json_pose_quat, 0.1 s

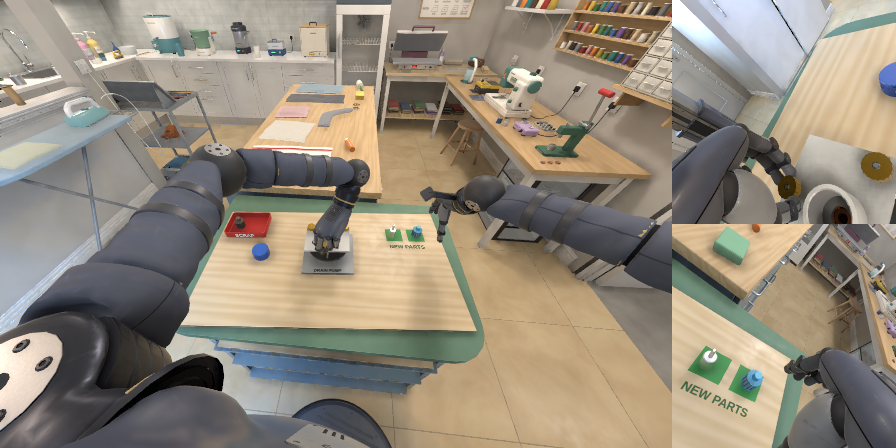R 671 -73 167, 0 0 -100, 97 24 0, 96, tips 15 -12 123, 21 106 124, 4 106 125, -13 107 122, -28 104 102. L 501 210 132, 0 0 -100, 96 -28 0, 17, tips 14 -30 123, 23 -63 124, 6 -62 124, -10 -40 63, -21 -40 57. Base. Head 22 46. Camera 126 29 646, 65 26 -72, 38 -93 0
{"right": {"position": [0.671, -0.073, 0.167], "rotation": [0.002, 0.615, 0.789, -0.001], "gripper": 0.096, "thumb": [0.015, -0.012, 0.123], "index": [0.021, 0.106, 0.124], "middle": [0.004, 0.106, 0.125], "ring": [-0.013, 0.107, 0.122], "little": [-0.028, 0.104, 0.102]}, "left": {"position": [0.501, 0.210, 0.132], "rotation": [0.001, 0.800, 0.600, 0.000], "gripper": 0.017, "thumb": [0.014, -0.030, 0.123], "index": [0.023, -0.063, 0.124], "middle": [0.006, -0.062, 0.124], "ring": [-0.010, -0.040, 0.063], "little": [-0.021, -0.040, 0.057]}, "base": [0.000, 0.000, 0.000], "head": [0.385, 0.799]}

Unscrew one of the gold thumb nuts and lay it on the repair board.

{"right": {"position": [0.671, -0.072, 0.167]}, "left": {"position": [0.501, 0.211, 0.133], "rotation": [0.001, 0.655, 0.756, 0.000], "gripper": 0.002, "thumb": [0.017, -0.045, 0.118], "index": [0.022, -0.056, 0.122], "middle": [0.006, -0.055, 0.121], "ring": [-0.010, -0.040, 0.061], "little": [-0.020, -0.040, 0.056]}}
